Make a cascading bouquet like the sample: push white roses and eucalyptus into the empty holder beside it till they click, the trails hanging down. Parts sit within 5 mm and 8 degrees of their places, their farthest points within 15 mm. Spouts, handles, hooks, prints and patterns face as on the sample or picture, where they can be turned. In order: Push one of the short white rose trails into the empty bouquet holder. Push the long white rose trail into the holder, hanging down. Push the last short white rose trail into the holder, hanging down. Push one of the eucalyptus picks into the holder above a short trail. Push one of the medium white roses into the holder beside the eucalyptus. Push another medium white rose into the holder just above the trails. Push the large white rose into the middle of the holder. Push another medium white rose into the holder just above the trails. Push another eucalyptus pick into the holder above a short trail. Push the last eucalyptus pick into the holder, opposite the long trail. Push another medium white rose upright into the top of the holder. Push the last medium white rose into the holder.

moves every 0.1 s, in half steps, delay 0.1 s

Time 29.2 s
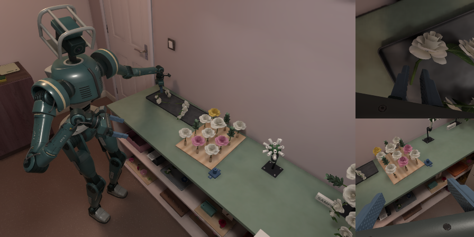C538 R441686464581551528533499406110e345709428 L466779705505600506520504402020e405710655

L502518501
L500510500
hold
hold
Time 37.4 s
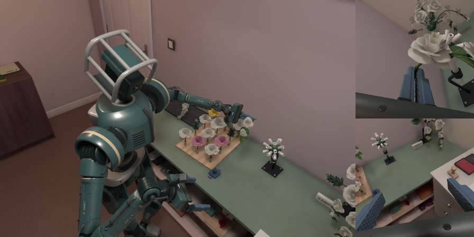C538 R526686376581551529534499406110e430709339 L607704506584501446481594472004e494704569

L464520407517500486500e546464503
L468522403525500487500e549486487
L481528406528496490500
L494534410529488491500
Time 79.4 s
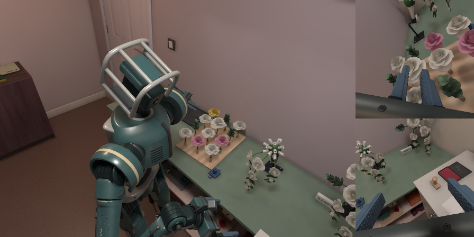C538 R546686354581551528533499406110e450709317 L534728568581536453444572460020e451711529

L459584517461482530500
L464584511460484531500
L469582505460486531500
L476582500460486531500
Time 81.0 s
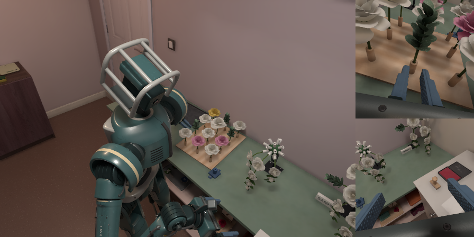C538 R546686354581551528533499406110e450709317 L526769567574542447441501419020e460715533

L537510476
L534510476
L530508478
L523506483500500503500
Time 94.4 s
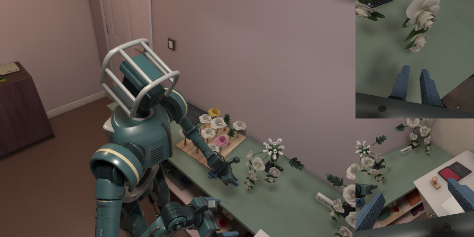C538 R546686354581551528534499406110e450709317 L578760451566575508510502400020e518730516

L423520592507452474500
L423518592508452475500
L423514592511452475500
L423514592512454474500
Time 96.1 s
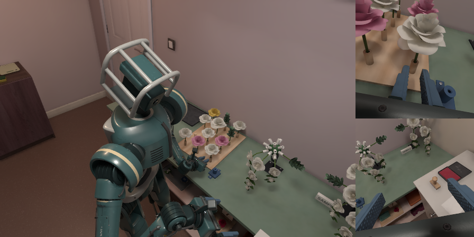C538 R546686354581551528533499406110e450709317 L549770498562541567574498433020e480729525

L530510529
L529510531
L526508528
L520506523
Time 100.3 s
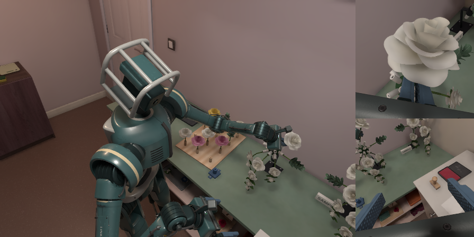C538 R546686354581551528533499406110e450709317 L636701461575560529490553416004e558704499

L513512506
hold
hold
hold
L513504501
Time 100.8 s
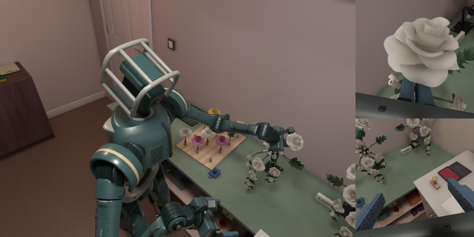C538 R546686354581551528533499406110e450709317 L637702462575560529490553416004e558704499

L523506501
L526508501
L524508503
L517508502
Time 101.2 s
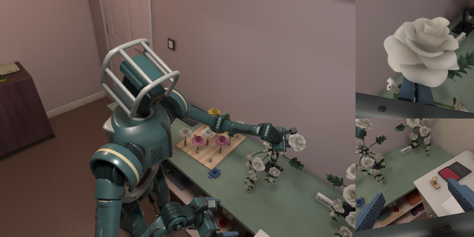C538 R546686354581551528533499406110e450709317 L641703462575560529490553416004e558703498

L509506502498500499500
L502508504
L498510509
L495514512
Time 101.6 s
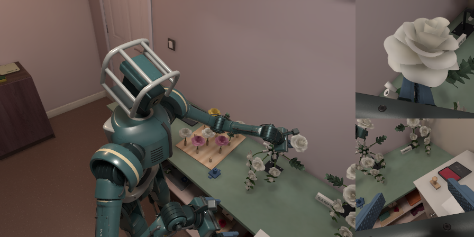C538 R546686354581551528533499406110e450709317 L643705463575560528490553416004e558704499

L494516513
L492518512
L494516510
L492518512
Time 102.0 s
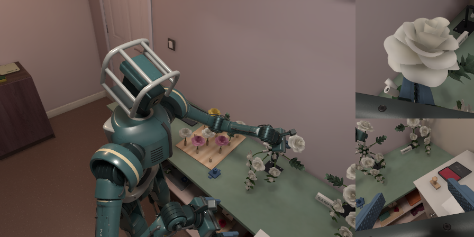C538 R546686354581551528533499406110e450709317 L642708465575560528490553416004e556705501

L492518512
L492522515
L490528518e488506526
L490530518e487506524
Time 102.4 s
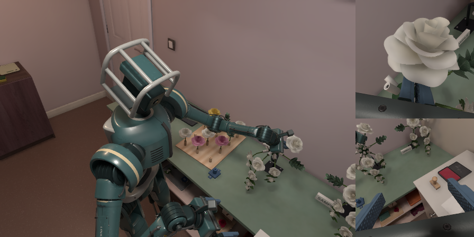C538 R546686353581551528533499406110e450709317 L642710467576559528490552415004e555706504

L488530516
hold
hold
L496514507500500503500
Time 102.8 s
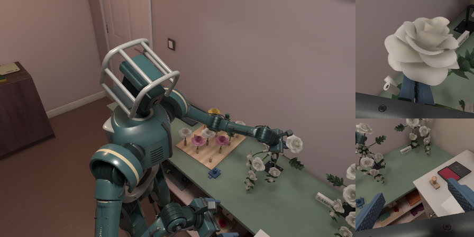C538 R546686353581551528533499406110e450709317 L641710467577558527490552415004e554706505

L500502500500500500516
L501498498
hold
hold
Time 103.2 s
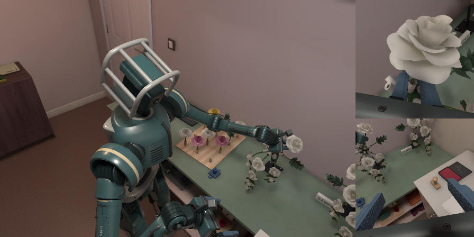C538 R546686354581551529534499406110e450709317 L642710467577558528491552415020e555706504

hold
hold
hold
L484488494
L470478489
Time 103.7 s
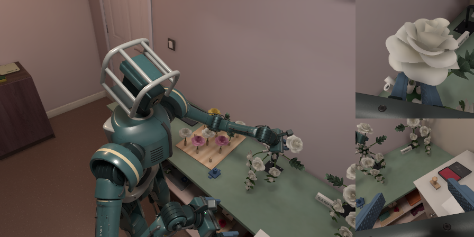C538 R546686354581551528533499406110e450708317 L640709466577558527490552415020e555706504

L465474488
L467476492
L466484502499500502500
L464492517496502505500
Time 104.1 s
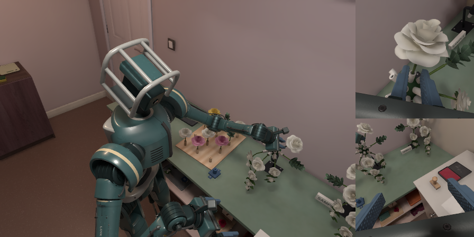C538 R546686354581551528533499406110e450708317 L633704465577558527490552415020e554707505

L452502543493504508500
L437510570491504511500
L431520588487506512500
L431528597485506514500
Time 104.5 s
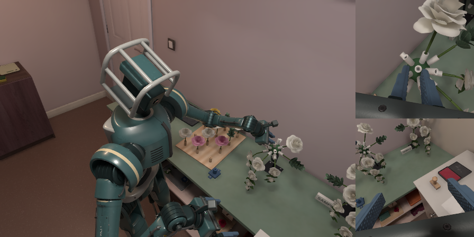C538 R546686354581551528534499406110e450709317 L622705475574564521485547413020e549708515

L436530595485506514500
L441530592485506511500
L448530587485506508500
L452532583486506507500e395508554
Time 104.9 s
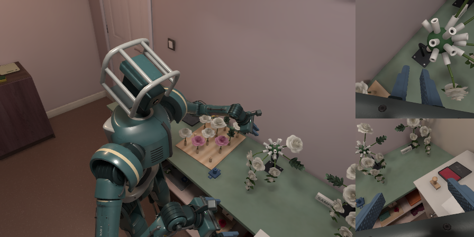C538 R546686354581551529534499406110e450709317 L608712497569572509476534409020e525706541

L452536585485506505500e385530525
L447542594483504504500e373544506
L443546599483502498500
L437546599485502492500
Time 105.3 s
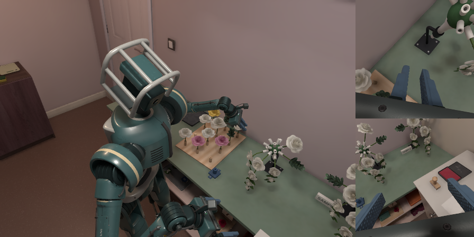C538 R546686354581551529534499406110e450709317 L597720515567574497471523407020e498714543

L431544597491500486500
L424540590495498482500
L416536584496496480500
L413532578497496479500
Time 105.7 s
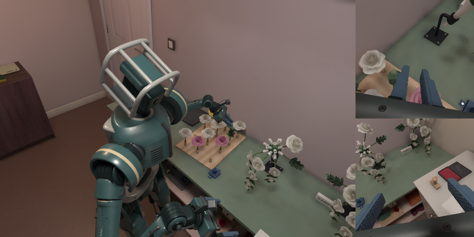C538 R546686354581551528534499406110e450709317 L583728533575566493473520406020e476718537

L410530576500496479500
L407530576501496477500e406488431
L409532574501494477500
L409534574500494479500
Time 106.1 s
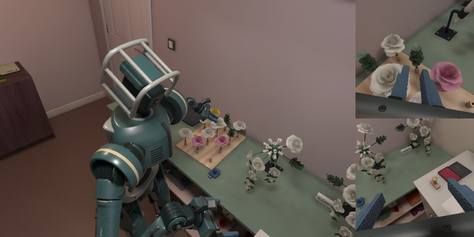C538 R546686354581551528533499406110e450709317 L562735551585552495480524405020e448716520

L410536573497496482500
L413544573495498482500
L421552572492500485500
L430564574487502491500
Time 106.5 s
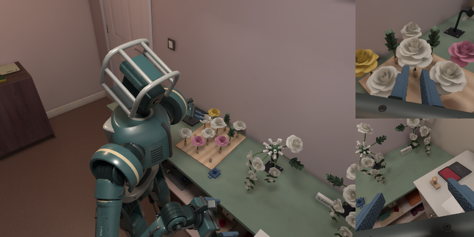C538 R546686354581551528533499406110e450709317 L543744568591541496485522404020e445718512

L447574573481506497500
L469586569476508503500
L492584554476508506500
L513568530481508507500
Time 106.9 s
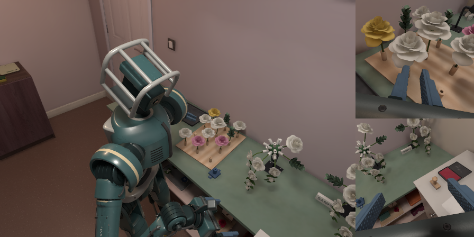C538 R546686354581551528534499406110e450709317 L536759581591539486481509402020e453719520

L526550512489504506500
L528530501496502505500
L523516498
L511508499
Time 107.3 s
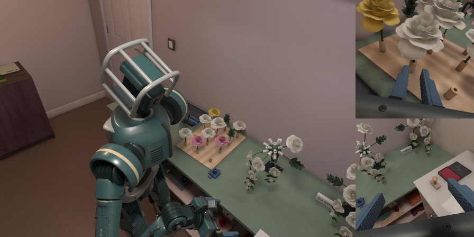C538 R546686354581551528533499406110e450709317 L541768584589540480477501403020e465721529

hold
hold
hold
L511502496
L524504494
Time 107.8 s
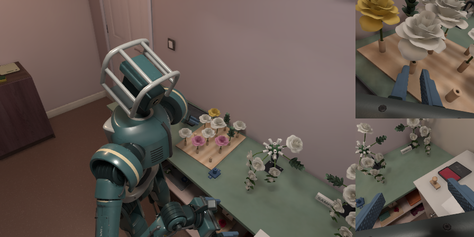C538 R546686354581551528533499406110e450709317 L542768584589541480478501402020e465721529

L535508493
L542510494
L542510491
L536508492
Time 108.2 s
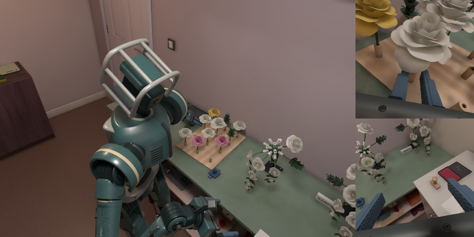C538 R546686354581551528533499406110e450709317 L551770582589540480478501403020e470723529

L527506494
L520504496
hold
hold
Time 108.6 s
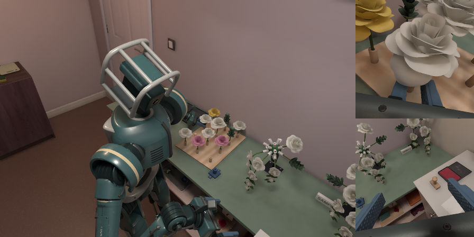C538 R546686354581551528533499406110e450709317 L555771581589540480478501402020e472724529

L500500500
L500500500500500500480
hold
hold
hold
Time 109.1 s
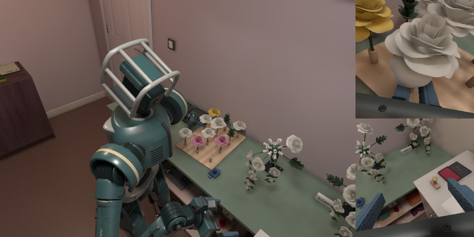C538 R546686354581551528533499406110e450709317 L555771581589540480478501402006e472724529

hold
hold
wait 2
L500482500
L500462500
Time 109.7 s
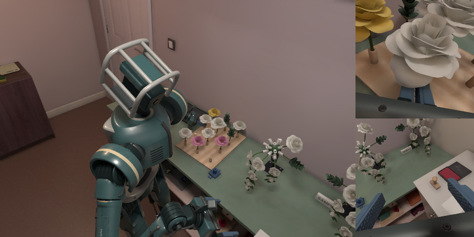C538 R546686354581551528533499406110e450709317 L555770581589540480478501402004e471723529

L500446500
L498436499
L500426494503502500500e459476504
L500414484507504498500
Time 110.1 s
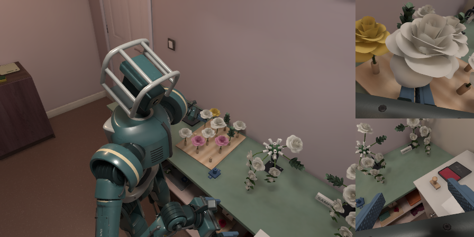C538 R546686354581551528533499406110e450709317 L555757580589541480477502403004e464720530

L506404463515510498500
L510400443525514495500
L520404425530516497500
L530414414530518497500
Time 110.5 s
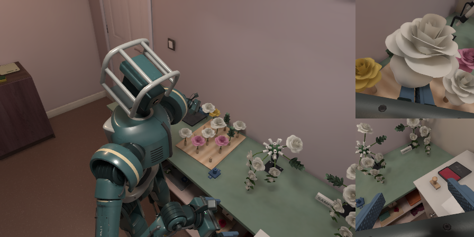C538 R546686354581551528533499406110e450709317 L556739571588542480471515406004e456716528

L542428406528518498500
L553444403527518500500
L564458399524516500500e519504514
L571466400523514501500e538516517
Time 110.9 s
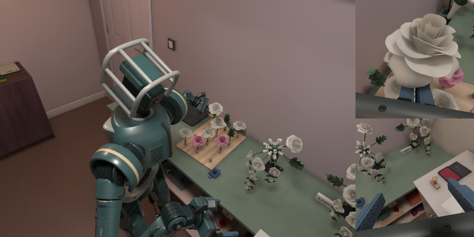C538 R546686354581551528533499406110e450709317 L566725550586547478459534415004e452712529

L573474402520512501500e551514526
L574478403519512503500e560508534
L574480403519512503500e576508537
L573480404519510503500e589508535
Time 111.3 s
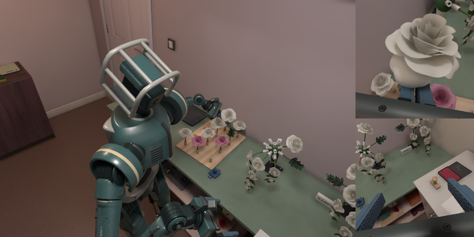C538 R546686354581551528533499406110e450709317 L581719529583551477452546425004e462715534

L570480402517510502500e601508530
L568476400517510502500e612504526
L563474398517510502500
L557472396518510500500
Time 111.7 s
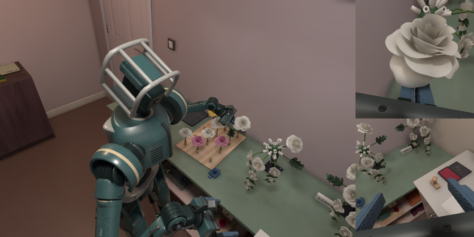C538 R546686354581551528533499406110e450709317 L597714505581555478445555437004e490716542

L551472390522512496500
L545474388522512493500
L538478387525512490500e619484476
L533482386528512490500e615496454
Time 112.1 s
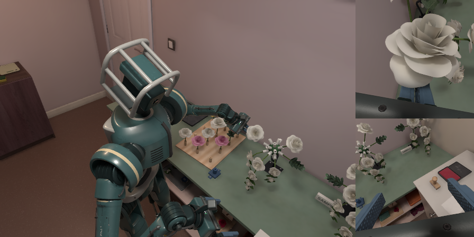C538 R546686354581551528533499406110e450709317 L607709481582555482444567451004e516712541

L533488383527512487500e605508432
L534494389526512488500e587516419
L534502413521510492500
L533510444512508495500
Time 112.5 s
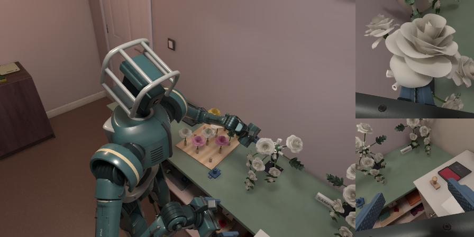C538 R546686354581551528533499406110e450708317 L614707460585551486448579469004e535714526

L529516472505504497500
L525516490501502498500
L513512498
hold
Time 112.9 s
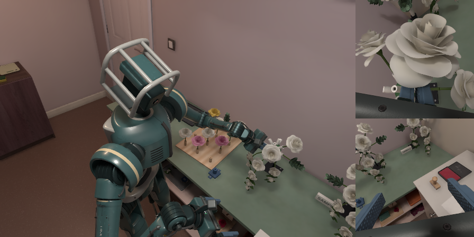C538 R546686354581551528533499406110e450708317 L619710456586550486448581472004e538715522

L500500500
hold
L501502498
L510504495
L519506487
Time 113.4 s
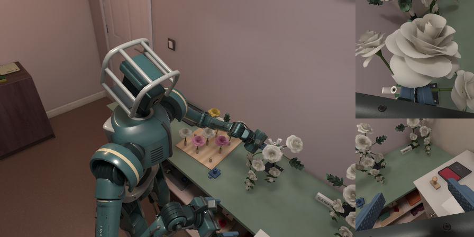C538 R546686354581551528533499406110e450709317 L620711456586550485448581472004e538715521

L523508486
L522510487
L517508493
L510506498
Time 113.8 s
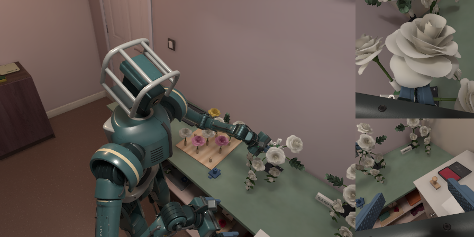C538 R546686354581551528533499406110e450709317 L624712454585550485448581472004e539716518

L506506502
L505506510
L507508517
L507510519
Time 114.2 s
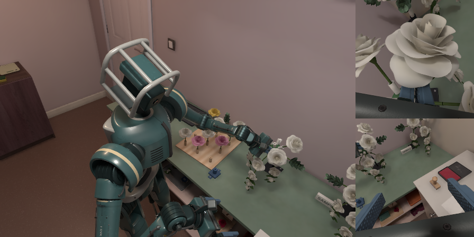C538 R546686354581551528533499406110e450709317 L626714455586550485448581471004e539715519

L507512519
L505510518
L507510517
L507510519
